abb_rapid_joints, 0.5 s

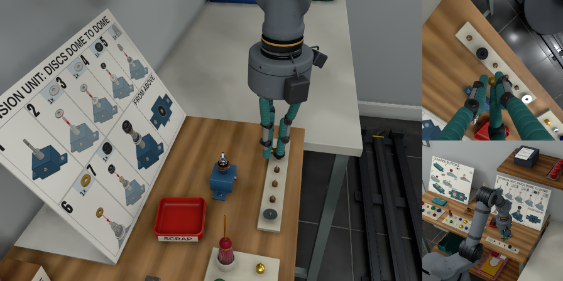R joints 28 -26 31 119 -8 34 -102, 523 -87 73, 1 0 -100, -100 0 -1, 16. Torso joints 796. Camera 493 448 529, 21 -74 -63, -97 -23 -4
MoveAbsJ [28.4,-26.0,30.5,119.3,-8.4,34.5,-101.7], vmax, fine, tool0;
g_MoveTo 15.6;
Set_torso [795.5];

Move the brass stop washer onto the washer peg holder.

MoveAbsJ [29.6,-26.7,36.9,123.1,-5.3,23.0,-99.3], vmax, fine, tool0;
g_MoveTo 9.5;
